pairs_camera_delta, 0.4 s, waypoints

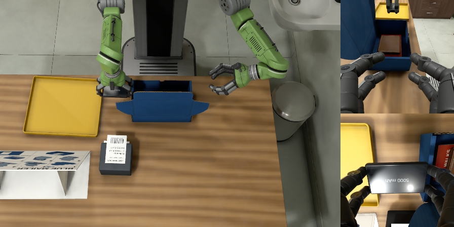R -220 -93 1623, -5 40 91, 100 3 4, 94, tips 18 -55 148, 18 55 147, -18 55 147, -18 -55 147. L 173 -127 1618, -90 19 39, -1 -91 41, 40, tips 18 28 146, 18 -28 147, -18 -28 147, -18 28 147. Base. Camera 2399, 4 -40 -92

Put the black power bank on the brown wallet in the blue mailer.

R: position x=+166 y=+9 z=+13 rotation rx=+0.4 ry=+0.3 rz=-0.7 grip=-15 thumb thumb_x=+0 thumb_y=+23 thumb_z=-1 index index_x=+0 index_y=-36 index_z=-3 middle middle_x=+0 middle_y=-37 middle_z=-3 ring ring_x=+0 ring_y=+40 ring_z=-4 | L: position x=+0 y=+0 z=+0 thumb thumb_x=+0 thumb_y=+0 thumb_z=+0 index index_x=+0 index_y=+0 index_z=+0 middle middle_x=+0 middle_y=+0 middle_z=+0 ring ring_x=+0 ring_y=+0 ring_z=+0
